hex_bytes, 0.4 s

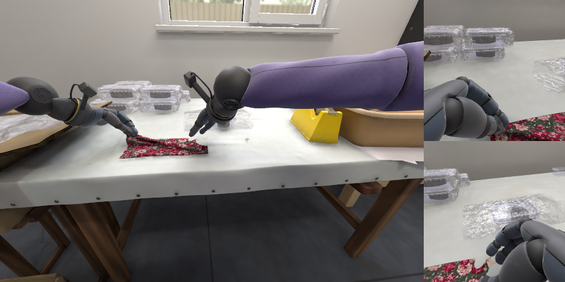R -41 178 406, -62 76 19, 42 11 90, 29, tips 17 18 106, 26 63 107, 7 63 107. L -241 193 420, 61 78 11, 21 -3 -98, 0, tips 17 -39 106, 26 -42 107, 7 -42 107. Head -6 27. Camera 988, 0 47 89, 100 0 0

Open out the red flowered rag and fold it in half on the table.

81C7C87D67105057A1A40800800800800800800800800800800800800800800800FFF800800800800800800800800800800800
